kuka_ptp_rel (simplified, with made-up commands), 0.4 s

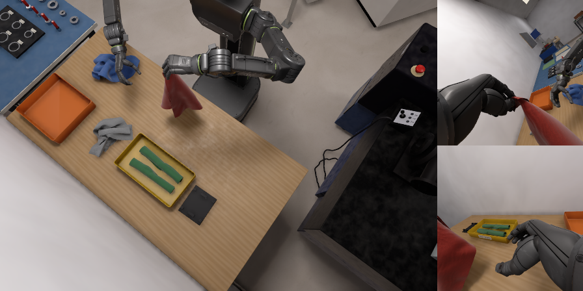R joints 103 66 -105 110 -77 24 -125, 551 -157 1020, 0 80 -60, 100 0 1, 50, tips 13 8 105, 18 70 105, 3 71 105, -10 71 102, -23 72 92. L joints 120 47 -86 88 132 -48 -20, 539 79 1270, 25 -50 -83, -38 74 -56, 0, tips 13 -44 101, 19 -50 107, 4 -37 102, -11 -39 102, -23 -40 92. Torso joints 650. Base. Camera 877 506 2095, -24 -16 -96, -55 84 0

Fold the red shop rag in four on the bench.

R: PTP_REL {A1 -0.02, A2 0.04, A3 -0.03, A4 0.14, A5 0.66, A6 -0.41, A7 -0.43}
R: GRIP(50.5)
L: PTP_REL {A1 0.17, A2 -0.14, A3 0.00, A4 -0.54, A5 0.99, A6 -0.10, A7 -0.94}
